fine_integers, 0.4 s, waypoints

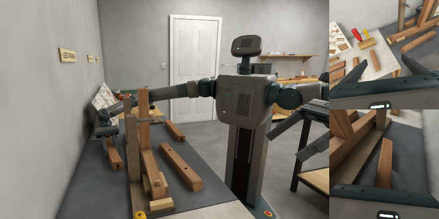R 694 -427 21, 23 70 -68, 95 -31 0, 43. L 535 325 282, 56 -52 -64, -71 -70 -6, 128. Base. Camera 1103 419 514, -67 -69 -26, -71 70 -1
69370,-42694,2093,-20337,-14815,-8871,4347,53505,32529,28159,23999,-10450,11522,12800,0,0,0

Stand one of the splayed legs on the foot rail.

69955,-43073,5157,-20332,-14818,-8913,3372,53496,32528,28158,23992,-10457,11550,12800,-8,-2,5
